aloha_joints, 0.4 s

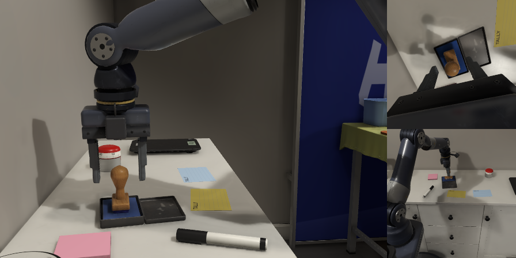R joints 21 50 60 -6 68 68, 588 -227 75, 0 -11 -99, -100 -6 1, 68. Torso joints 426. Camera 517 434 261, -9 -98 -16, -100 9 0
[0.366, 0.867, 1.047, -0.112, 1.190, 1.188, 0.62, 0.426]

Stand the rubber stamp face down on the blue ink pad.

[0.355, 0.788, 0.959, -0.108, 1.359, 1.180, 1.00, 0.426]
